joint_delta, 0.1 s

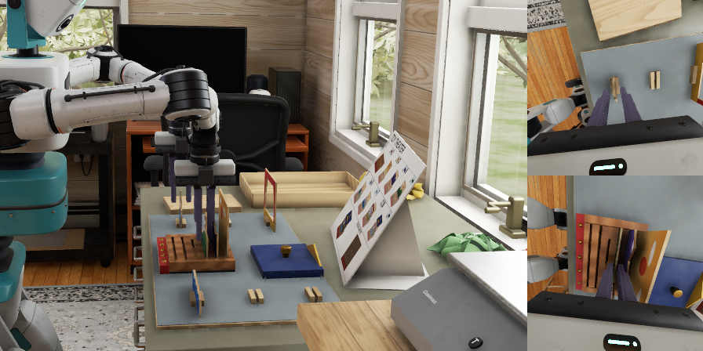R joints 99 7 -109 90 -81 73 -8, 430 14 67, 0 -1 -100, 100 -4 0, 11. L joints 102 61 -109 116 -89 80 -38, 405 277 84, 0 1 -100, 100 -4 0, 26. Torso joints 307. Base. Camera 215 -1630 585, 20 95 -22, 98 -20 3

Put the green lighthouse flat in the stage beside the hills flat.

R499501500501499499500507 L500500500500500500500474 B500500500
